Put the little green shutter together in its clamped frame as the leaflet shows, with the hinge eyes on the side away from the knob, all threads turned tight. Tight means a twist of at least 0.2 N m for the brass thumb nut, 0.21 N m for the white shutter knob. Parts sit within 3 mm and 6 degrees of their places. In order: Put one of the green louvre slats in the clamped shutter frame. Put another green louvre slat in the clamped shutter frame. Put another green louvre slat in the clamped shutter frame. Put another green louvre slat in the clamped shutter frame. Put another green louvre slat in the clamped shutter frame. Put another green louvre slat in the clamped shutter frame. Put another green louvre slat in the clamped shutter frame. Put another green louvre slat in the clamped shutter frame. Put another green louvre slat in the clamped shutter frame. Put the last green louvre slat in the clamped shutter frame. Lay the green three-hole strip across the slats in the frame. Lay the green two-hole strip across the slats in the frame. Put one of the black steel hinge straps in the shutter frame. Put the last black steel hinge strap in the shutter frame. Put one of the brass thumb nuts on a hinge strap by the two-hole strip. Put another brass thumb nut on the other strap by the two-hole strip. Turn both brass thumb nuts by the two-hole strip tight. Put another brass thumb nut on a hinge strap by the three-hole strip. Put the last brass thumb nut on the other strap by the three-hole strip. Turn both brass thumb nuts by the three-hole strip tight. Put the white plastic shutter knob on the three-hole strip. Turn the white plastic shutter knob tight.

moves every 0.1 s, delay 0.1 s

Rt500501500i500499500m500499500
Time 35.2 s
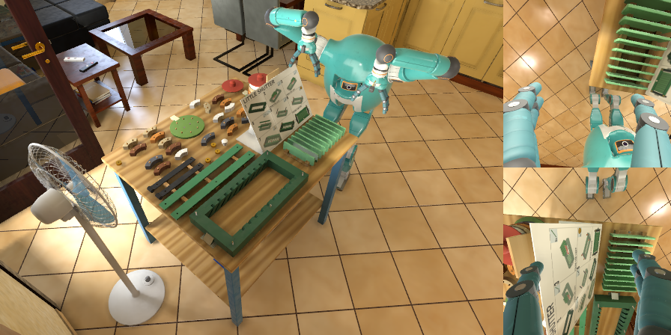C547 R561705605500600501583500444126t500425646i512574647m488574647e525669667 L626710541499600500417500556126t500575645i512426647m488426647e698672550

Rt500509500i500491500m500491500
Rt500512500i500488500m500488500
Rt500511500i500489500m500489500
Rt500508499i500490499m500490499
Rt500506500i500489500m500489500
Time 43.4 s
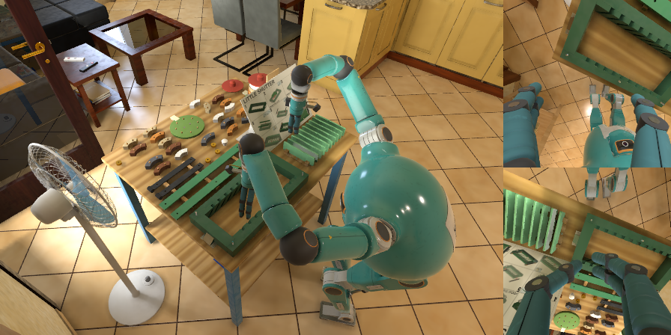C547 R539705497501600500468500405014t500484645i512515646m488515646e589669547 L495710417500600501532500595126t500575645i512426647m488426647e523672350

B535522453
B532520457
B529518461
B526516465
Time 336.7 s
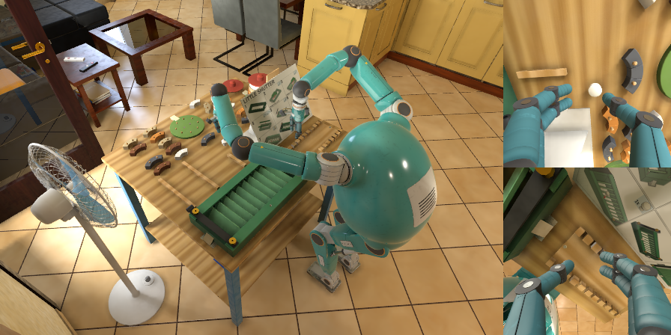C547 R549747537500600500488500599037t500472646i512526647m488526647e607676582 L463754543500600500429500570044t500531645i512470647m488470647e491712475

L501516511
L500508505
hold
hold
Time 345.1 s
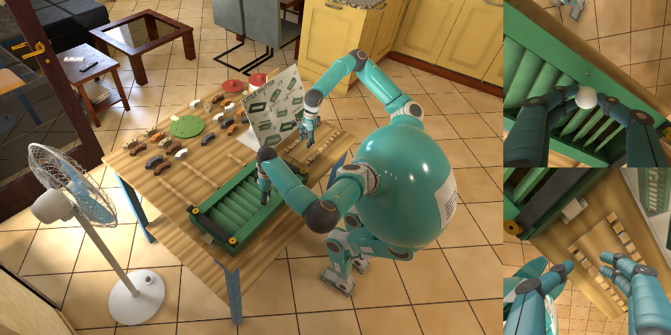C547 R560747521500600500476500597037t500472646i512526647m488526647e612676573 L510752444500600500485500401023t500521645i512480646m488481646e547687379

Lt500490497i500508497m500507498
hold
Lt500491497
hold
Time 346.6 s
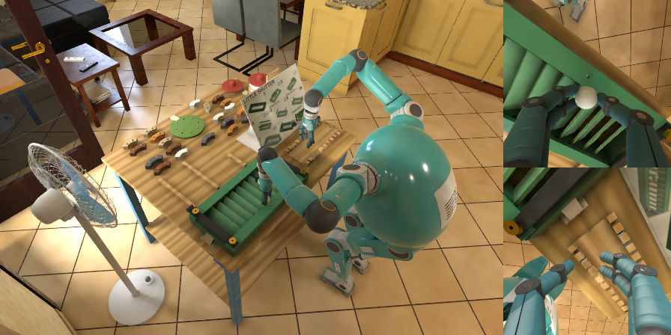C547 R560747521500600500476500597037t500472646i512526647m488526647e612676573 L512752444500600500485500401023t500521645i512480646m488481647e547686378

L511506499
L507506500
L503505500
L501504500
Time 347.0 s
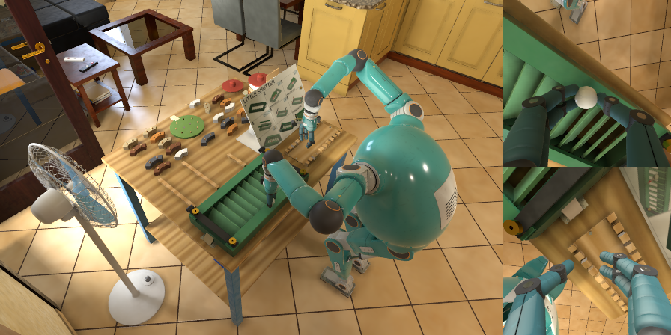C547 R560747521500600500476500597037t500472646i512526647m488526647e612676573 L516755443500600500485500401023t500521645i512480646m488481647e550685377

L500503500
L500503500
hold
L500502501
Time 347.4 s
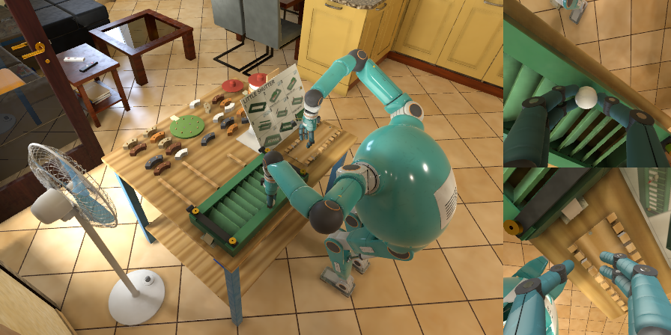C547 R560747521500600500476500597037t500472646i512526647m488526647e612676573 L516756443500600500485500401023t500521645i512480646m488481646e550685377

hold
hold
Lt500489496i500508498
Lt500488496m500507498
hold
Lt500489496
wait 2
L500501501501522500500e499504498
L499501501501544500500
L499502501500552500500
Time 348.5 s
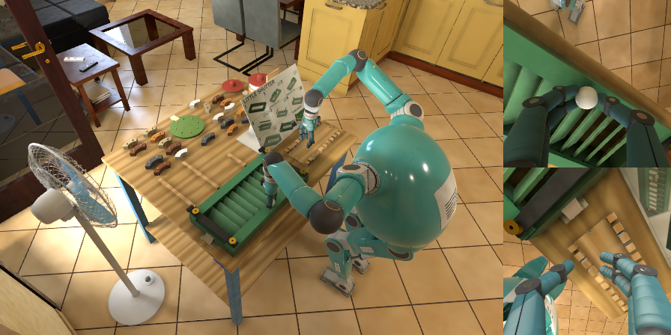C547 R560747521500600500476500597037t500472646i512526647m488526647e612676573 L516756443500600500473500404023t500521645i512481646m488482646e550686377

L500502501500553500500e497506499
L500501501500553499500
L500502501500553499500
L500502501501554500500t500488496
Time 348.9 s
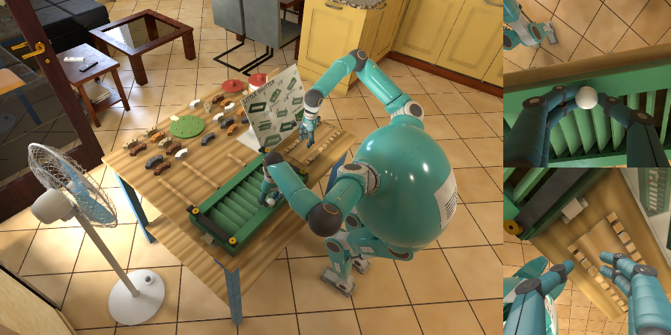C547 R560747521501600500476500597037t500472646i512526647m488526647e612676573 L516756443500600500413500450023t500521645i512481646m488482646e549688377

L500501501501554500500e498505500
L500502501500553500500
L500502501500553500500
L501501501500553500500e497505500
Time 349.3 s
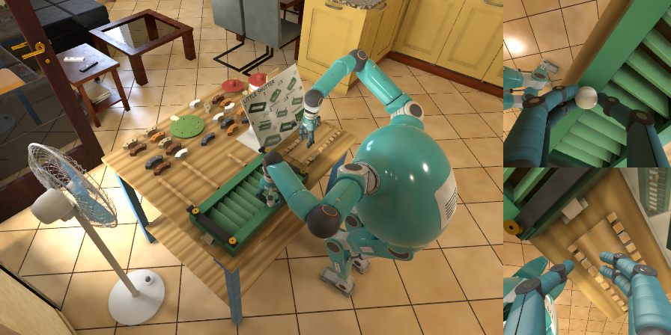C547 R560747521500600500476500597037t500472646i512526647m488526647e612676573 L516756444500600500404500526023t500521645i512481646m488481646e548689376

L501502501500553500500
L501502501500554499500
L501502500500554499500
L501502500501553499500e499504500
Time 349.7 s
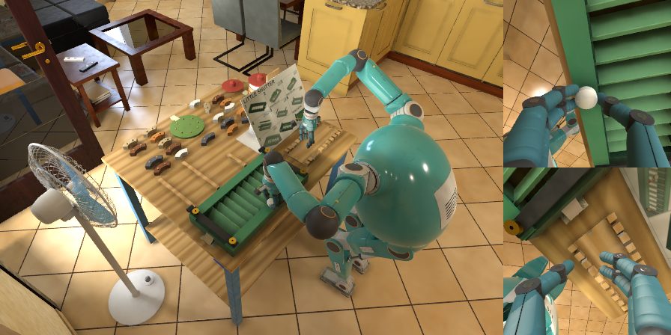C547 R560747521500600500476500597037t500472646i512526647m488526647e612676573 L516756444500600500451500587023t500521645i512480646m488481646e547690376

L501502500501553500500
L500501500501553500500
L500501500500553500500e499504499
L500500500500554499500
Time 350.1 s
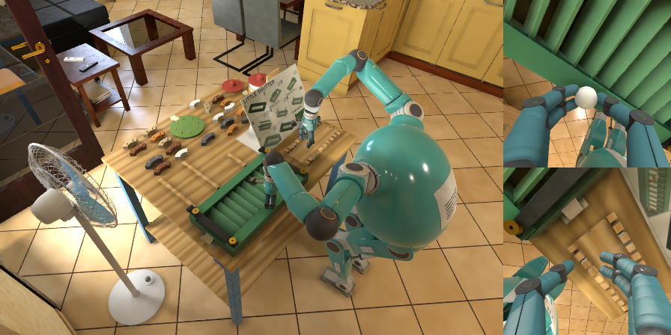C547 R560747521500600500476500597037t500472646i512526647m488526647e612676573 L517756444500600500527500596023t500521645i512480646m488481646e548691376

L500500500500554499500
L500500500501553500500
L500499500501552500500t500490497e500505498
L500499500500552500500
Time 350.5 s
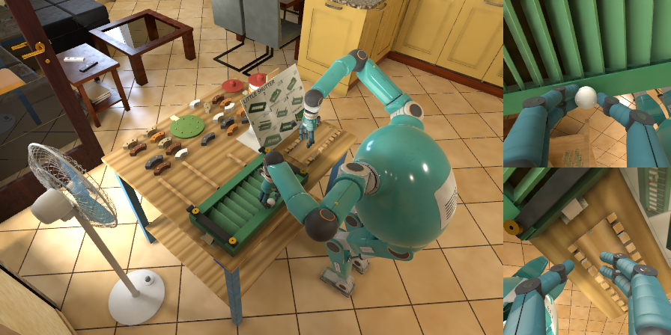C547 R560747521500600500476500597037t500472646i512526647m488526647e612676573 L517756444500600500588500548023t500521645i512480646m488481646e547692375

L499498500500553500500
L499498500500553499500t500490497m500507498
L499498500501552499500t500491497i500507498m500506498e499504499
L500498500501552500500i500506498m500505498
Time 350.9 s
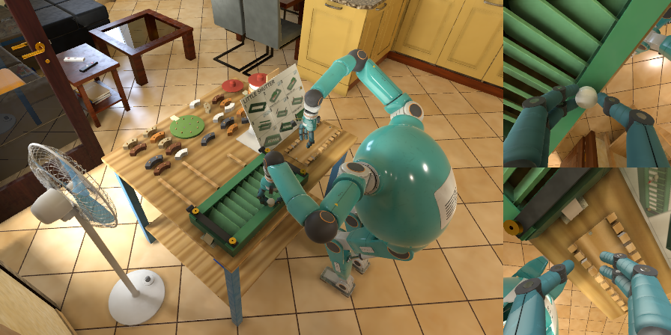C547 R560747521500600500476500597037t500472646i512526647m488526647e612676573 L517756443500600500596500472023t500521645i512481646m488481646e547694375

L500498500500549500500t500492497i500505498
L500498500500531500500m500504499
L500498501500511500500
L500498500500502500500
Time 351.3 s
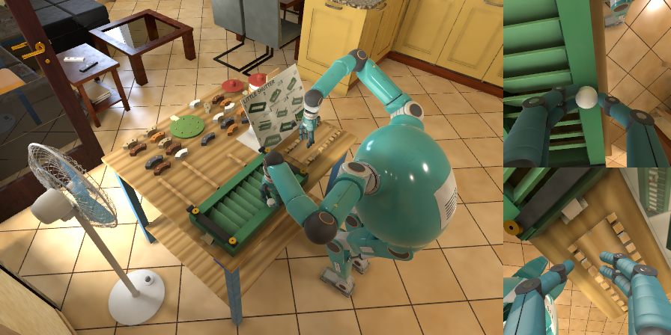C547 R560747521501600500476500597037t500472646i512526647m488526647e612676573 L517756443500600500559500420024t500522645i512481646m488481646e547695375

Lt500491497
hold
L500500500
hold
hold
hold
L500500500
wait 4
L500499500t500496499i500503499m500502499
L500498501500495500500t500501500i500499500m500499500
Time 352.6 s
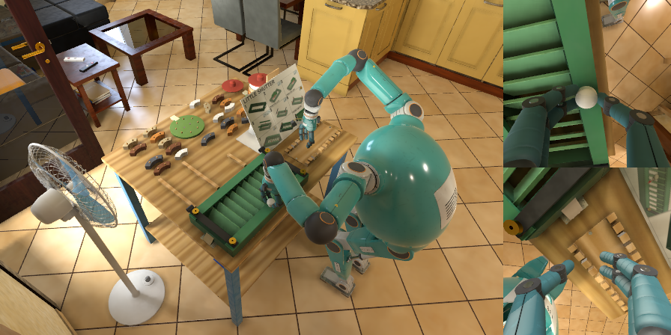C547 R560747521500600500476500597037t500472646i512526647m488526647e612676573 L517756443500600500558500419023t500521645i512480646m488481647e547695375

L500499501500476500500t500502500i500498500m500498500
L501500501500457500500t500503500i500497500m500497500
L501501501499448500500t500503500i500496500m500496500e499498501
L500500501499446500500t500504500i500495500m500495500
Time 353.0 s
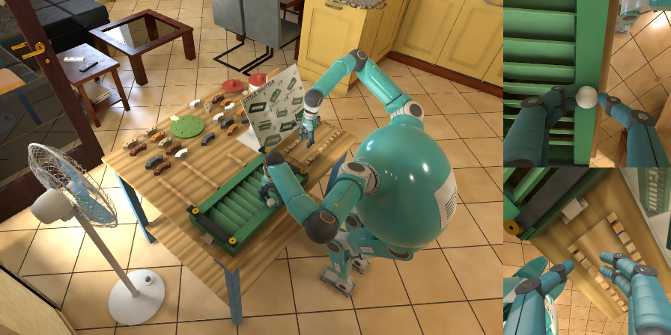C547 R560747521500600500476500597037t500472646i512526647m488526647e612676573 L517756443500600500582500443028t500524646i512479646m488479647e547694375

L500500500500445501500
L500500500500445501500e501498500
L500500500500445500500
L499500501500445500500
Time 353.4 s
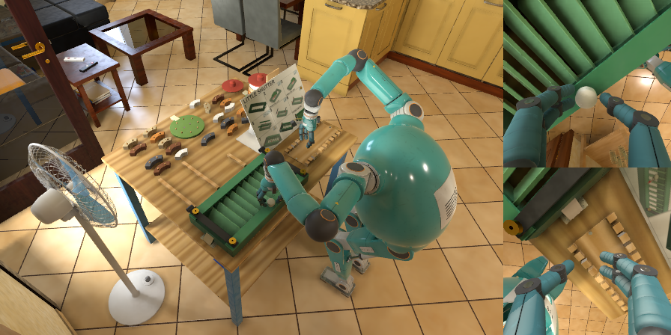C547 R560747521500600500476500597037t500472646i512526647m488526647e612675573 L517756444500600500598500521036t500527646i512474646m488474647e547693375

L500500500499446500500e500498501
L500500500499446500500
L499500500500445501500
L499500500500445501500e501498500
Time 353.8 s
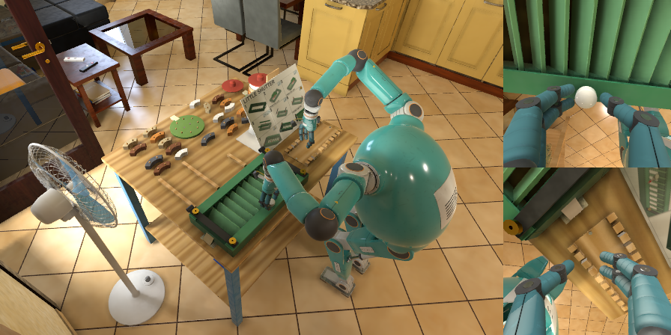C547 R560747521501600500476500597037t500472646i512526647m488526647e611676573 L517756444500600499552500585037t500528646i512474646m488474647e547691376

L500500501500446500500
L500500501500446500500
L499500500499445500500e500498500
L499499499499445500500
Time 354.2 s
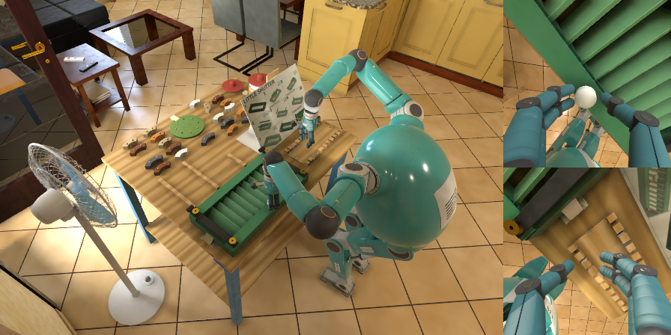C547 R560747521500600500476500597037t500472646i512526647m488526647e612676573 L516756444500600500473500596037t500528646i512474646m488474647e548690376

L499500500500445501500
L500500499500445501500
L500500499500446500500e502498500
L500500500500446500500
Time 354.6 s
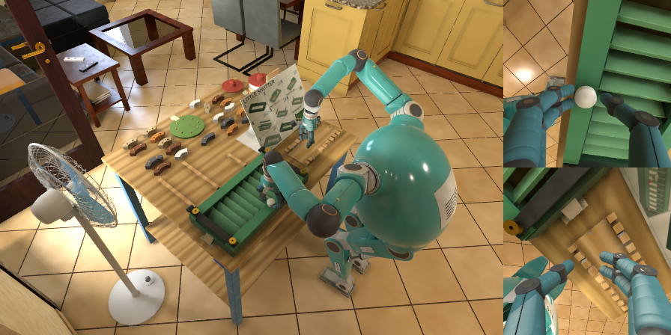C547 R560747521500600500476500597037t500472646i512526647m488526647e612676573 L516756444500600500411500546037t500528646i512474646m488474647e549688377

L500500500499445500500
L500500499499445500500e501496501
L500500499500445500500
L500500500500446501500
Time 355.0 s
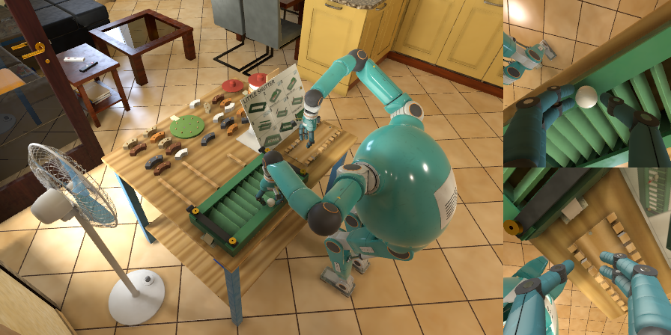C547 R560747521500600500476500597037t500472646i512526647m488526647e612676573 L516756443500600500406500466037t500528646i512474646m488474647e549687377

L501500500500446501500e502497501
L501500500500445500500t500496500i500504500m500505500
L500500499500445500500t500495500
L500501499500450500500t500495500i500504500m500505500e501496503
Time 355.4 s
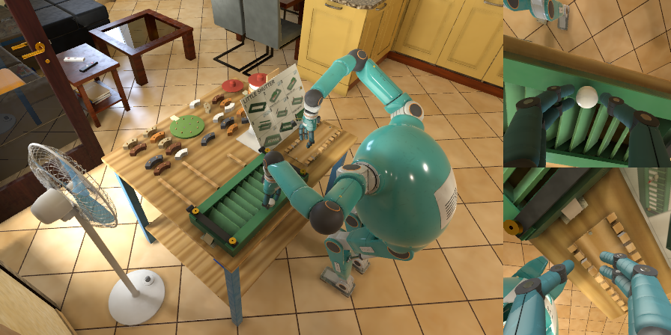C547 R560747521500600500476500597037t500472646i512526647m488526647e612676573 L516756443500600500460500408035t500527646i512474646m488475647e550685377

L501501500500472500500t500496500i500504500m500504500
L500500500500499500500t500493498i500505499m500505498
L500500500500526500500t500485495i500510497m500511496
L500500501500545500500t500483493i500512496m500513495
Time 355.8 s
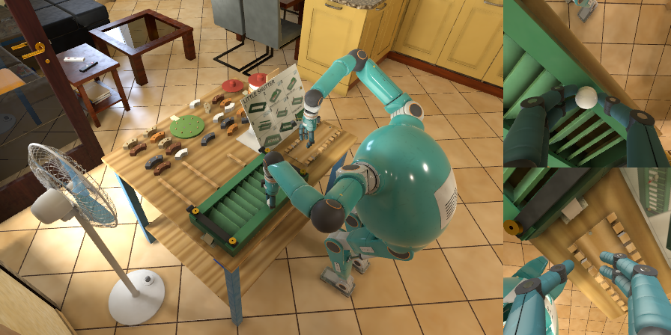C547 R560747521500600500476500597037t500472646i512526647m488526647e612676573 L516756443500600500501500400026t500522646i512479646m488480647e551684378

L500500501500553499500t500485494m500511496e497507497
L500500501500555499500t500485494m500512496
L500499501501555500500
L500499501501555500500i500510497
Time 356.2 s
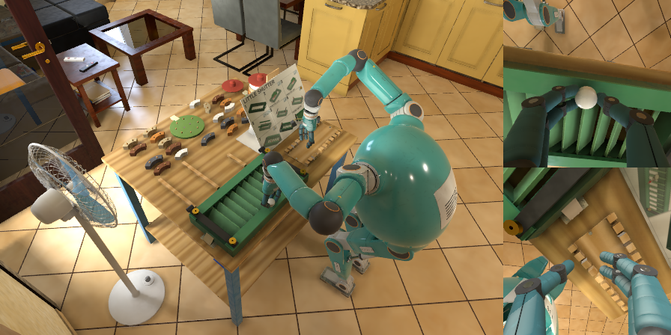C547 R560747521501600500476500597037t500472646i512526647m488526647e611676573 L516756443500600500434500425022t500520645i512481646m488481646e550686377

L500500501500555500500t500486495m500511497e497506499
L500500501500555500500
L500500501500554500500
L500500501500554499500t500487495i500509497m500510497
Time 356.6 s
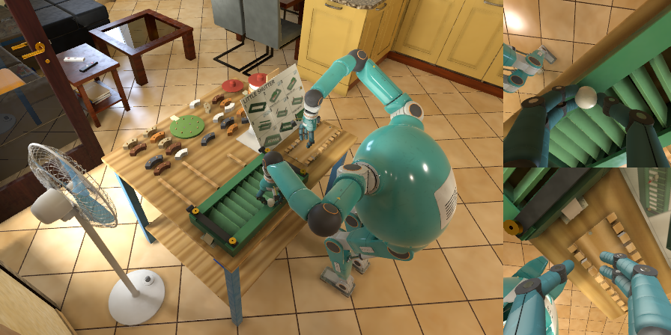C547 R560747521501600500476500597037t500472646i512526647m488526647e612676573 L516756443500600500400500498022t500520645i512480646m488481646e549688377

L500500501500555499500t500488496e496506499
L501500501501555500500
L501500501501554500500t500489496i500508498
L500500500500554500500m500509497
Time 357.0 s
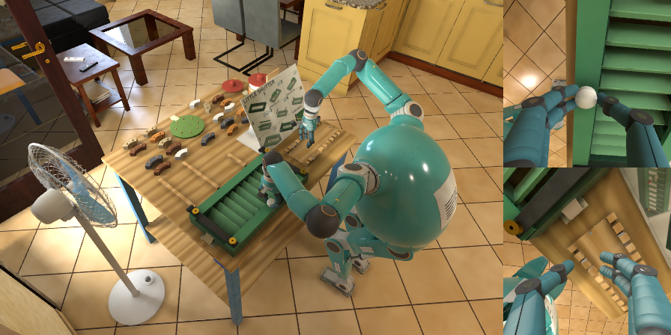C547 R560747521500600500476500597037t500472646i512526647m488526647e612676573 L516756444500600500430500571023t500520645i512480646m488481646e548689376

L500500500500555500500e498505499
L501500500500555500500
L500500500500555500500
L500500500500554499500
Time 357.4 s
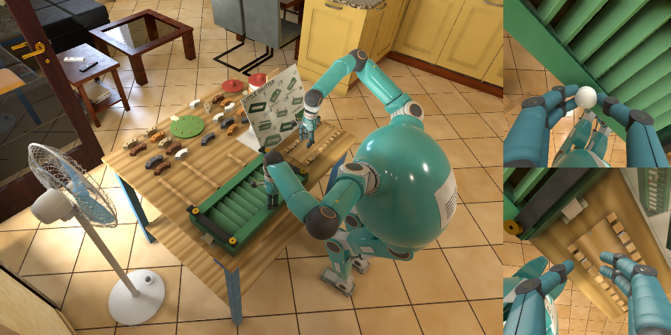C547 R560747521500600500476500597037t500472646i512526647m488526647e612676573 L517756444500600500504500600023t500520645i512480646m488481646e548691376

L500500500501554499500e499505498
L500500500501555500500t500490497
L500500500501555500500
L500500500500555500500i500507498
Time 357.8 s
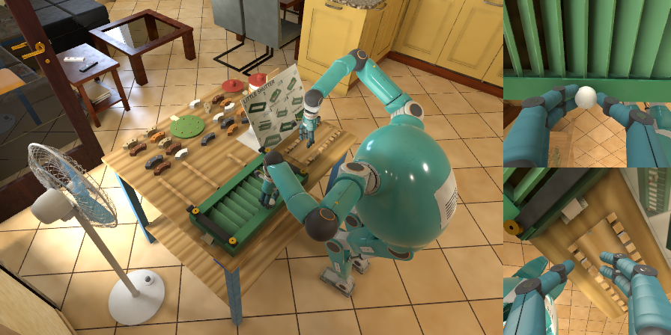C547 R560747521500600500476500597037t500472646i512526647m488526647e612675573 L517756444500600500575500566023t500520645i512480646m488481646e547692375

L500500500500555500500m500508498e499505499
L500500500500554500500
L500500500500554499500t500491497
L500500500500555499500i500506498m500507498
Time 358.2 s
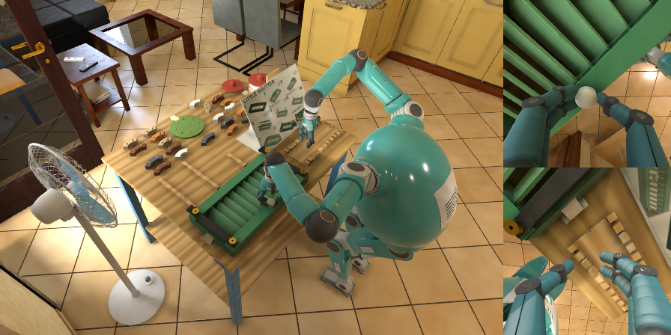C547 R560747521501600500476500597037t500472646i512526647m488526647e611676573 L517756443499600500599501490023t500521645i512480646m488481646e547693375

L500501500501555499500e500504499
L500500500501551500500
L500500500500532500500t500492497
hold
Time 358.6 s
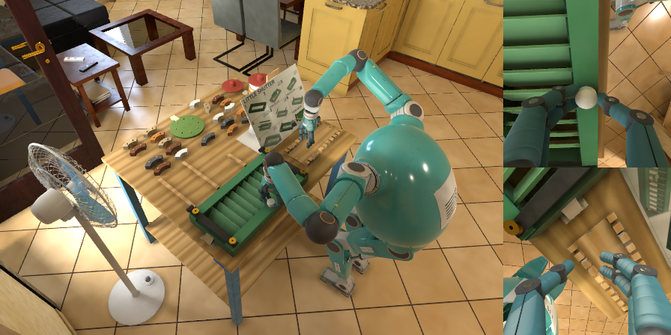C547 R560747521501600500476500597037t500472646i512526647m488526647e612676573 L517756443500600500562501422023t500521645i512480646m488481646e548694375

L500500501500502500500
Lt500490497
Lm500507498
Lt500492497i500505498m500506498
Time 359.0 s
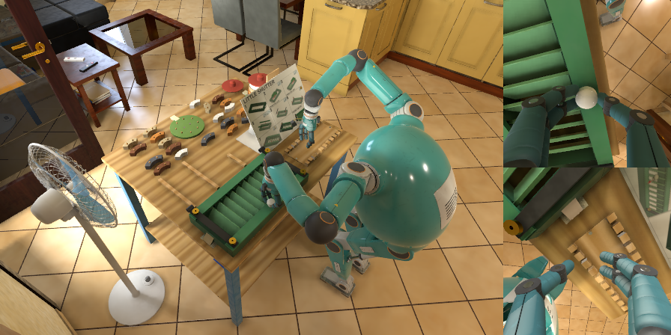C547 R560747521500600500476500597037t500472646i512526647m488526647e612676573 L517756443499600500554501416023t500521645i512481646m488481646e547694375

Lt500497499i500502499m500502499
L500500500500495500500t500501500i500499500m500499500
L500500500500476500500t500502500i500498500m500498500
L501500500500456500500t500503500i500496500m500497500e500499501
L501499500499447500500t500504500i500495500m500496500
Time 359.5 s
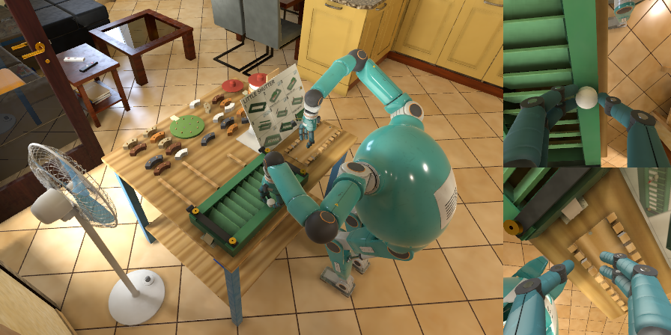C547 R560747521500600500476500597037t500472646i512526647m488526647e612676573 L517756443500600500573501431027t500523645i512479646m488479647e548694375

L500499501499445500500m500494500
L500500501500445500500i500497501m500496500e499499501
L500500500500445501500t500501500
L500500500500445501500
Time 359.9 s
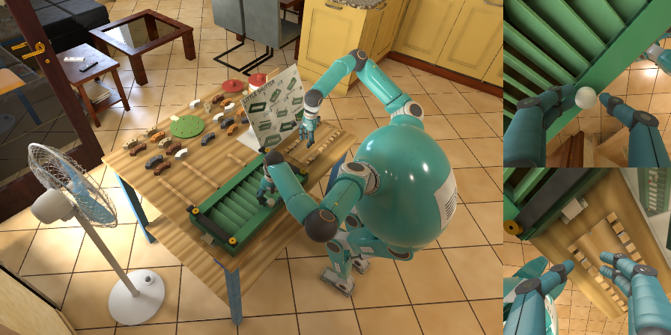C547 R560747521500600500476500597037t500472646i512526647m488526647e612676573 L517756444500600500600500506036t500527645i512474646m488474647e547693375

L500500500500445500500
L499500501500445500500e499499501
L499500501499445500500
L500500500499445500500
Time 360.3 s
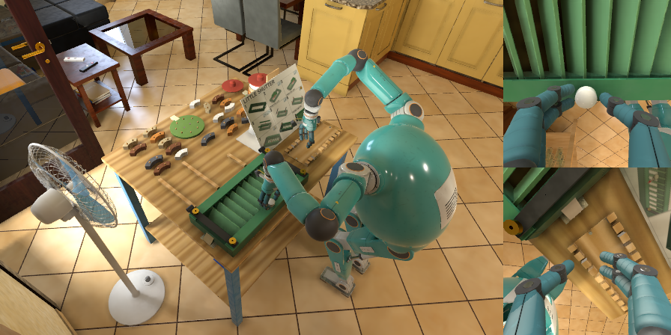C547 R560747521500600500476500597037t500472646i512526647m488526647e612675573 L517756444500600500563500578036t500527645i512474647m488474647e547692376

L500500500500445500500
L499500500500445501500e501499500
L499500500499445501500
L500500500500445500500
